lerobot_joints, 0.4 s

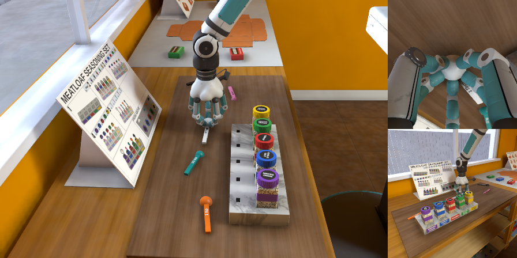R joints -7 59 85 0 36 -83, 652 71 38, 0 0 -100, 0 100 0, 24, tips 0 -20 144, 20 -6 144, 12 17 144, -11 16 143, -18 -7 143. Torso joints 756. Base. Camera 571 1114 660, 10 -84 -53, -99 -9 -4
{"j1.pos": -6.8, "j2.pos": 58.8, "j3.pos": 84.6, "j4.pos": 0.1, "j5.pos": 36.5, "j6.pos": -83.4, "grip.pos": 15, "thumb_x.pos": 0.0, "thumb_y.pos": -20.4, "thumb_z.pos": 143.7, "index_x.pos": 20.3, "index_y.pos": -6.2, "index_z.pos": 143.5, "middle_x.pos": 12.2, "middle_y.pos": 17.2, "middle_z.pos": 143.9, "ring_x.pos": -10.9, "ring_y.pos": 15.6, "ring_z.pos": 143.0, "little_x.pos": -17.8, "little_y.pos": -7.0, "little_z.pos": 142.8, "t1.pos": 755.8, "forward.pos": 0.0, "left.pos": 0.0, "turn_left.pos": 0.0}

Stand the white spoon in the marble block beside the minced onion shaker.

{"j1.pos": -11.6, "j2.pos": 47.5, "j3.pos": 92.6, "j4.pos": 0.0, "j5.pos": 39.8, "j6.pos": -65.2, "grip.pos": 6, "thumb_x.pos": 0.0, "thumb_y.pos": -6.5, "thumb_z.pos": 136.9, "index_x.pos": 0.2, "index_y.pos": -0.2, "index_z.pos": 131.8, "middle_x.pos": 0.0, "middle_y.pos": 0.2, "middle_z.pos": 131.9, "ring_x.pos": 0.1, "ring_y.pos": -0.4, "ring_z.pos": 132.3, "little_x.pos": -0.8, "little_y.pos": 0.0, "little_z.pos": 132.0, "t1.pos": 755.9, "forward.pos": 0.1, "left.pos": 0.2, "turn_left.pos": 0.0}
